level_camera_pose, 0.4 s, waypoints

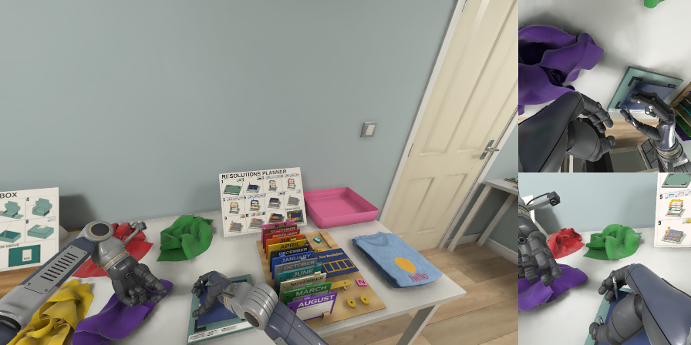R -186 559 317, -73 66 -14, -24 -7 97, 43, tips 14 12 124, 23 71 125, 6 68 125, -10 43 56, -22 42 51. L -271 490 300, 92 7 -38, 8 -100 1, 11, tips 15 -34 124, 24 -60 125, 6 -60 126, -10 -41 66, -21 -39 59. Base. Head -12 24. Camera 615, 0 41 91, 100 0 0
R454640329427566486476493597043t500500500i500500500m500500500r500500500l500500500 L432622325592507462508400501011t500500500i500500500m500500500r500500500l500500500 B500500500 E500500

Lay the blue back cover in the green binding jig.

R453642329430570487476494597028t500514499i499495499m500493498l501500501 L432623325592507462508400501011i499500500l499500500
